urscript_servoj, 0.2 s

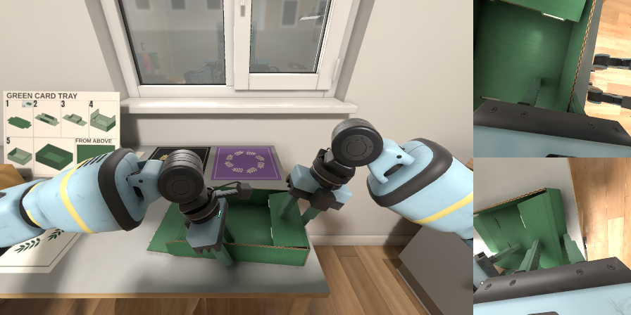R joints 108 37 -56 104 87 -97 68, 532 -133 842, 4 33 -94, -8 -94 -33, 44. L joints 121 28 -82 106 93 -77 -17, 482 19 797, -4 -34 -94, -100 8 1, 43. Torso joints 251. Base. Head 0 31. Camera 248 0 1174, 85 0 -52, 0 -100 0
servoj([1.8793, 0.6412, -0.9779, 1.8193, 1.5217, -1.6945, 1.1824]) # right
rq_move(152) # right
servoj([2.1032, 0.4899, -1.4341, 1.8562, 1.6204, -1.3451, -0.3026]) # left
rq_move(156) # left
set_torso([0.251])
set_base([0.000, 0.000, 0.0000])
set_head([-0.0010, 0.5492])

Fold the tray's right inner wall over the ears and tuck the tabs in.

servoj([1.8757, 0.6361, -0.9863, 1.8097, 1.5161, -1.6966, 1.1786]) # right
rq_move(153) # right
servoj([2.0895, 0.4838, -1.4438, 1.8391, 1.6237, -1.3438, -0.3152]) # left
set_base([0.000, 0.000, -0.0001])
